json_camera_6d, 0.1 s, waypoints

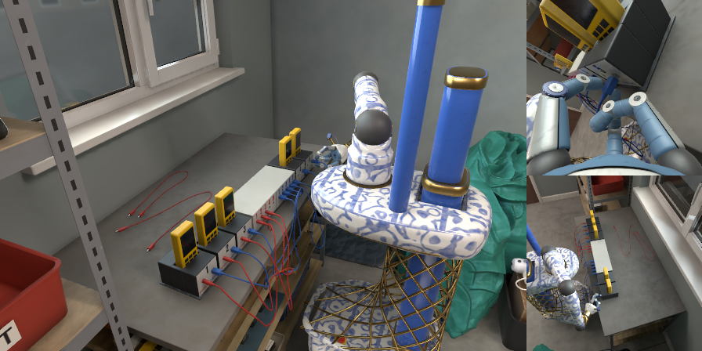R 232 -54 1587, -89 38 -25, 14 74 66, 19, tips 0 -27 140, -18 -10 95, -3 3 144. Base. Camera 1501, -4 -88 -47
{"arm": {"position": [0.232, -0.054, 1.587], "rotation": [-0.432, -0.553, 0.713, 0.135, 0.742, 0.657], "gripper": 0.019, "thumb": [0.000, -0.027, 0.140], "index": [-0.018, -0.010, 0.095], "middle": [-0.003, 0.003, 0.144]}, "base": [0.000, 0.000, 0.000]}

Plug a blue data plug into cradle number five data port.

{"arm": {"position": [0.232, -0.057, 1.584], "rotation": [-0.442, -0.557, 0.703, 0.131, 0.736, 0.665], "gripper": 0.019, "thumb": [0.000, -0.027, 0.141], "index": [-0.018, -0.010, 0.096], "middle": [-0.005, 0.000, 0.145]}, "base": [0.000, 0.000, 0.000]}
